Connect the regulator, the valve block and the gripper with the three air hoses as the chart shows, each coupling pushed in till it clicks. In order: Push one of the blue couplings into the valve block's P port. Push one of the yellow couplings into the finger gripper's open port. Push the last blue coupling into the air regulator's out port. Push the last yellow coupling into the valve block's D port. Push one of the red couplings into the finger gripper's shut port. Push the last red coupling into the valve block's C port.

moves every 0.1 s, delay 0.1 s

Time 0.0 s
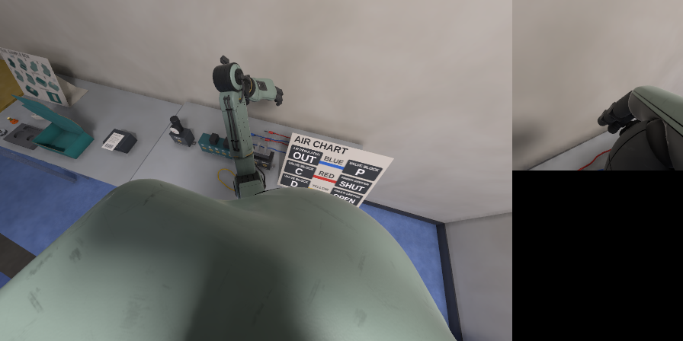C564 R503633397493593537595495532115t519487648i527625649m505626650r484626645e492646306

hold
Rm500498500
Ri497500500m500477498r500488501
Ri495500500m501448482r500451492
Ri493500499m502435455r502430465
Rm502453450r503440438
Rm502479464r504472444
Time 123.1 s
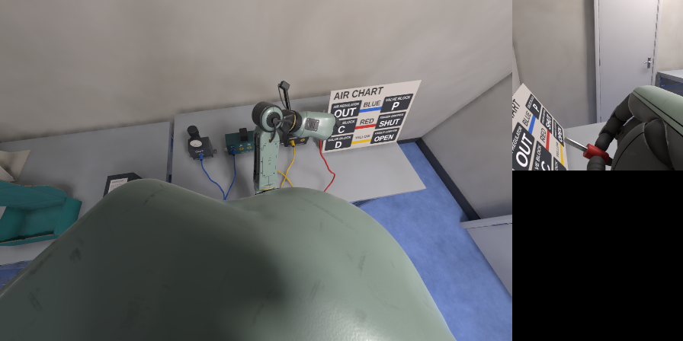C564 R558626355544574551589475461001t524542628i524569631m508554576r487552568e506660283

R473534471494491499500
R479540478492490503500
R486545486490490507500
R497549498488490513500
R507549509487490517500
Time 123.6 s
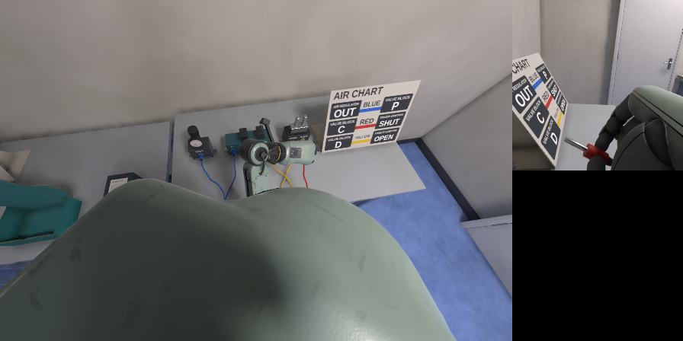C564 R546649344531583547595475481001t524542628i524569631m508554576r487552568e505666255

R514546518486491519500
R519542523486492519500
R523540526487492520500
R525539528487493520500
R524534527488494518500
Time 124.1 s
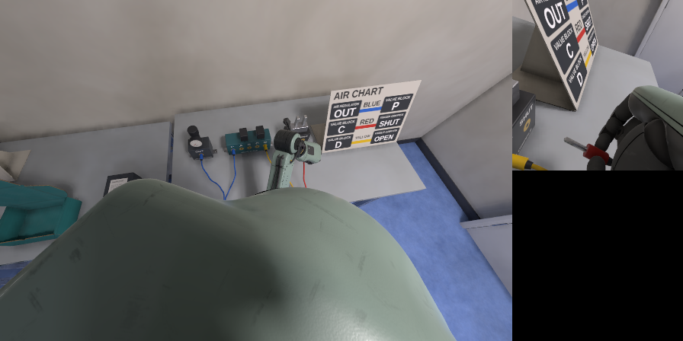C564 R554676356487596523599513500001t524542628i524569631m508554576r487552568e512664268

R522529524489495516500
R517521518492497512500
R512514513495498508500
R507507507
hold
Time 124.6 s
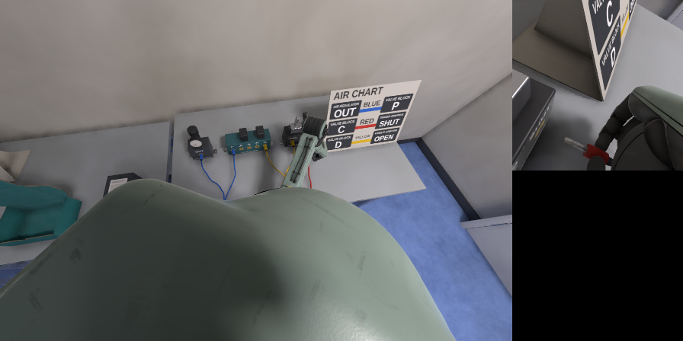C564 R561687364467594509594533503001t524542628i524569631m508554576r487552568e520659281

R500499500500500500500t501514493i503485491m500500499
R500499500500500500500t500510496i502489494r500500499
Rt500506498i501492496
R500500500
hold
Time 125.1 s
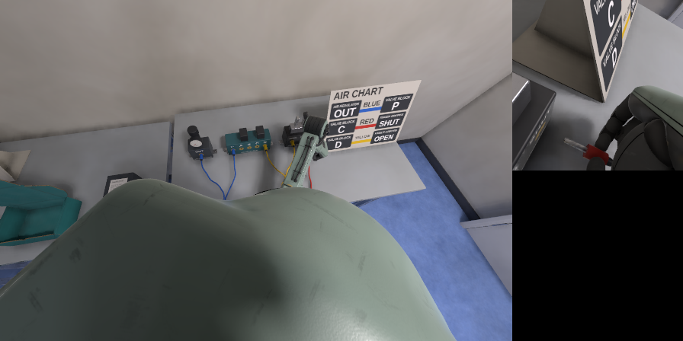C564 R561687364467594509594533503002t523540629i524569631m508554575r487552567e521659281

hold
hold
hold
hold
hold
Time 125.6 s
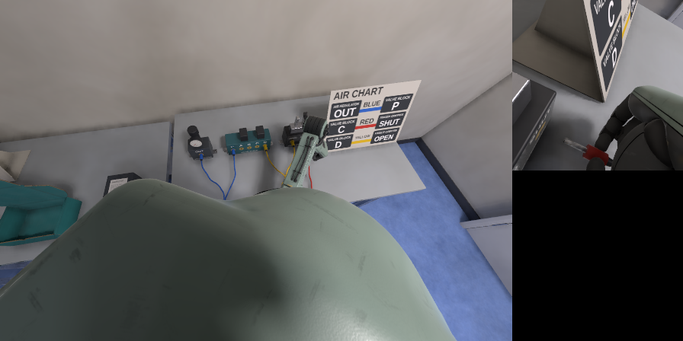C564 R561687364467594509594533503002t523540629i524569631m508554575r487552567e521659281

hold
hold
hold
hold
hold
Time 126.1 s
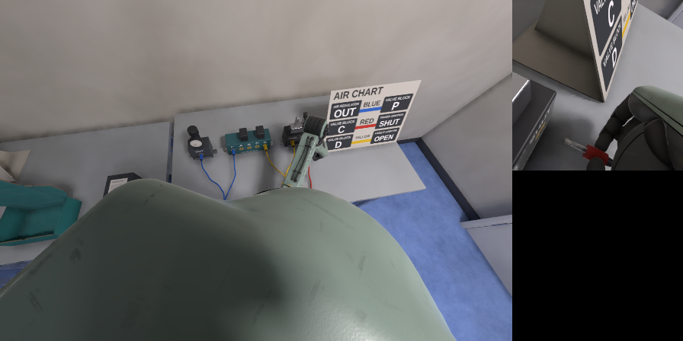C564 R561687364467594509594533503002t523540629i524569631m508554575r487552567e521659281

hold
hold
hold
hold
hold
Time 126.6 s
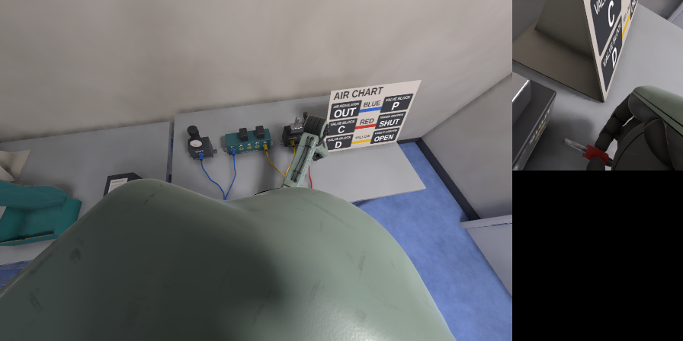C564 R561687364467594509594533503002t523540629i524569631m508554575r487552567e521659281

hold
hold
hold
hold
hold
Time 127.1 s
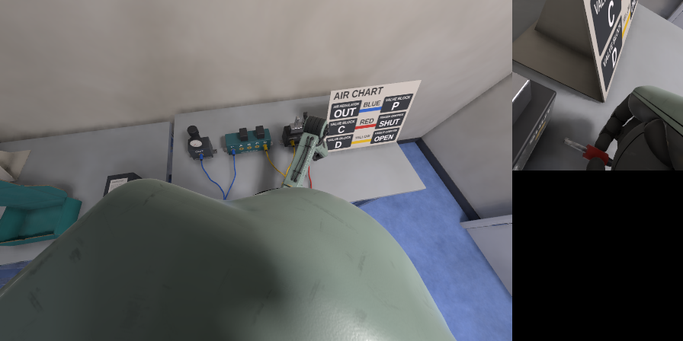C564 R561687364467594509594533503002t523540629i524569631m508554575r487552567e521659281

hold
hold
hold
hold
hold
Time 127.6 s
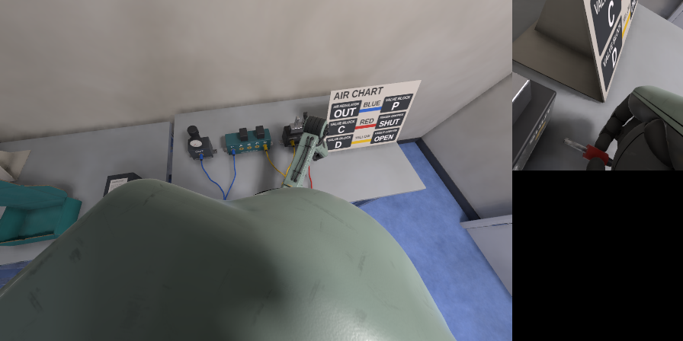C564 R561687364467594509594533503002t523540629i524569631m508554575r487552567e521659281

hold
hold
hold
hold
hold
